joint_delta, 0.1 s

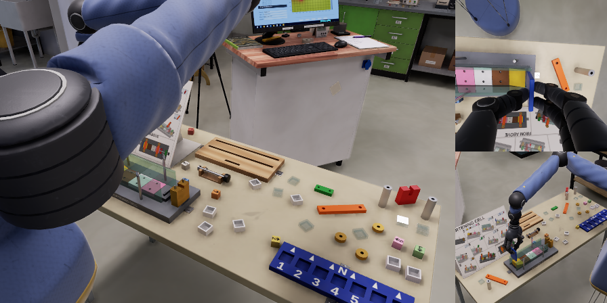R joints 101 8 -103 103 -70 6 110, 670 171 184, 2 10 -99, 27 96 11, 3, tips 0 -13 176, 15 11 178, -15 12 178. Torso joints 786. Base. Camera -160 -498 727, 81 24 -53, 29 -96 2

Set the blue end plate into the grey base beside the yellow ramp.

R496499498499502496499497t500519491i500483492m500486494 B500500500
